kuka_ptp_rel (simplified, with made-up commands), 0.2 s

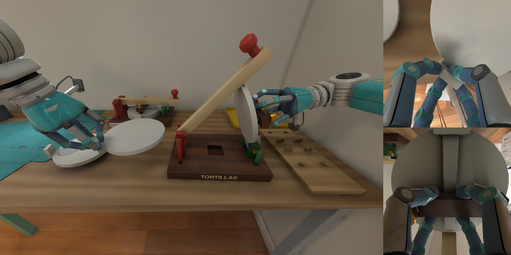R joints 53 25 -38 47 -56 81 42, 536 -73 180, -20 94 -28, -74 5 67, 36, tips 0 -23 123, 24 0 122, 0 26 122, -26 0 123. L joints 78 88 -105 138 -122 45 47, 342 310 138, 27 -17 -95, 82 -47 32, 6, tips 0 12 122, 18 0 122, 0 -7 122, -20 0 122. Torso joints 562. Base. Head 14 31. Camera 164 22 329, 83 21 -52, 25 -97 0

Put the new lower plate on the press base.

R: PTP_REL {A1 -0.02, A2 0.01, A3 0.00, A4 0.07, A5 -0.01, A6 -0.03, A7 0.04}
R: GRIP(21.2)
R: SET_ring({ring_x -1.0, ring_y 0.0, ring_z 0.0})
L: PTP_REL {A1 2.83, A2 1.55, A3 -0.44, A4 -0.58, A5 7.67, A6 -1.85, A7 -13.53}
L: GRIP(0.0)
L: SET_index({index_x 0.9, index_y 1.0, index_z 0.9})
L: SET_ring({ring_x 0.1, ring_y 1.0, ring_z 0.0})
